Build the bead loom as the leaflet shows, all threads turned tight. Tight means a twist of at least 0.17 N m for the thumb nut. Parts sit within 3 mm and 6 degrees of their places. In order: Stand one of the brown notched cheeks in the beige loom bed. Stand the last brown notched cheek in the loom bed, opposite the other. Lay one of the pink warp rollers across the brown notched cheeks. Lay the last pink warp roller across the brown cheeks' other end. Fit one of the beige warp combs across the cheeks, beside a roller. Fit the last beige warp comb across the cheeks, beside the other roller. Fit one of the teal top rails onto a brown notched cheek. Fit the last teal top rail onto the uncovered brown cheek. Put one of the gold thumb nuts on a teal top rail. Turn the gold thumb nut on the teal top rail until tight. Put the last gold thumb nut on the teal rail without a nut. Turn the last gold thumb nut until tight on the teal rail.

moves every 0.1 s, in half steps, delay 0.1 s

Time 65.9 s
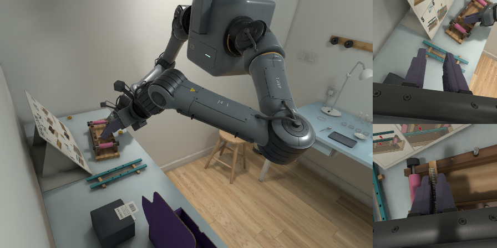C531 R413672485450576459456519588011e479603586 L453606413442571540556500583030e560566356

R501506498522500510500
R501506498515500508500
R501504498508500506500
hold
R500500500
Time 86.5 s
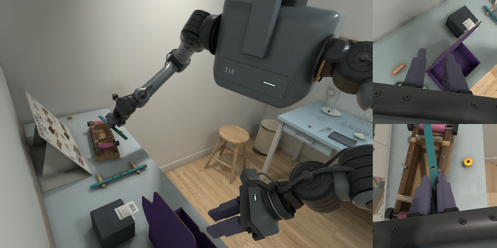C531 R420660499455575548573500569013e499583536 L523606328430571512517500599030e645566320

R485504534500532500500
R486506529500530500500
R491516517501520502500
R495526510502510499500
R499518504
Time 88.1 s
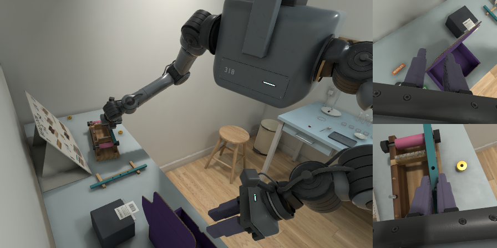C531 R415669508471575559590500544013e498594526 L523606328430571512517500599030e645566320

R498508499
R502504499
R502502499
R502502501
hold
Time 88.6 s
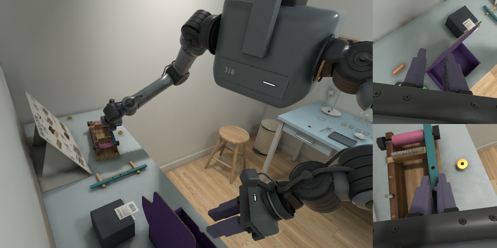C531 R415671508471575559590500544013e498594525 L523606328430571512517500599030e645566320

R501502502
R499502502
R498502501
hold
hold
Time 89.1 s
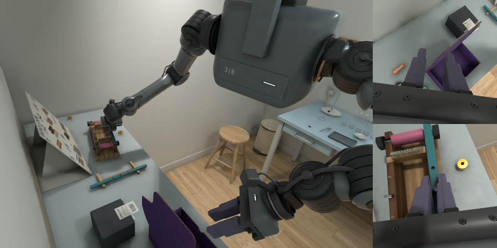C531 R415672508471575559590500544013e498595525 L523606328430571512517500599030e645566320

R500502500
hold
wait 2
R500502500
R500504500
hold
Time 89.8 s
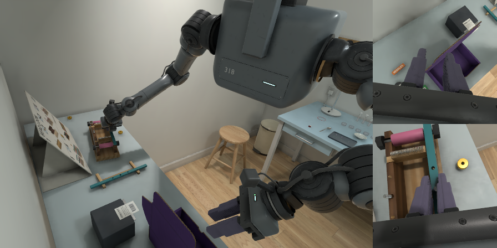C531 R415672508471575559590500544013e498595525 L523606328430571512517500599030e645566320

hold
R500502500500500500514
hold
hold
hold
hold
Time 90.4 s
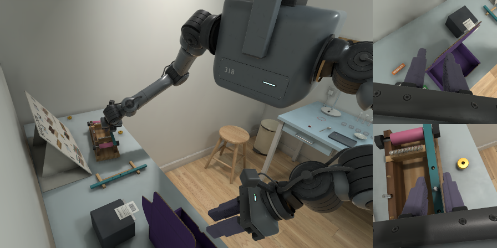C531 R415673508471575559590500544027e497595525 L523606328430571512517500599030e645566320

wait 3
R503478495
R507456488500498500500
R511444476500492500500
R517442466500484500500
R520466463500476500500
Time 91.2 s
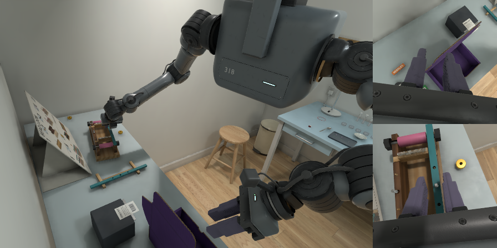C531 R417664505470575558588500547027e499592527 L523606328430571512517500599030e645566320

R519496461500468500500
R519508459500464500500
R519510459500464500500
R521510458500464500500
R523510458500464500500
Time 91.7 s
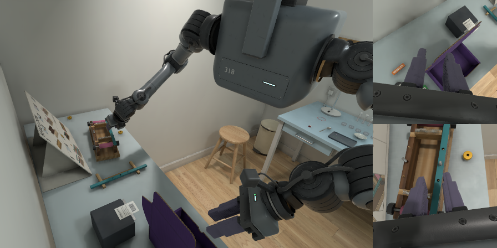C531 R422661494454575547571500571027e494581536 L523606328430571512517500599030e645566320

R523510458498464501500
R522510456498464499500e424450492
R522510454499464498500e420456476
R524512455499466498500e409456461
R521508460500468500500e420468455
